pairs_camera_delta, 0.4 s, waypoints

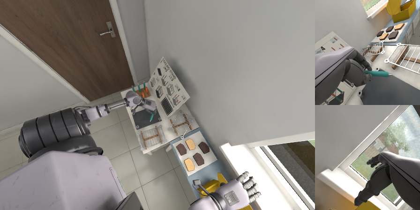R 339 330 500, 65 18 74, 66 -62 -43, 96, tips 15 -12 123, 26 105 124, 5 106 125, -16 106 122, -40 102 103. L -35 62 895, 16 50 85, -98 -4 21, 1, tips 13 -34 123, 21 -56 125, 5 -45 63, -12 -43 55, -28 -40 50. Base. Head 55 65. Camera 1722, 0 -43 -90

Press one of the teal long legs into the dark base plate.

R: position x=+0 y=+0 z=+0 | L: position x=+17 y=+6 z=-8 rotation rx=+14.0 ry=+11.2 rz=+2.9 grip=-1 thumb thumb_x=+6 thumb_y=-20 thumb_z=-7 index index_x=-2 index_y=+21 index_z=-10 middle middle_x=+0 middle_y=+0 middle_z=+0 ring ring_x=+0 ring_y=+0 ring_z=+0 little little_x=+0 little_y=+1 little_z=+1 | base forward=+0 left=+0 turn_left=+0.0 | head pan=-0.2 tilt=+0.0
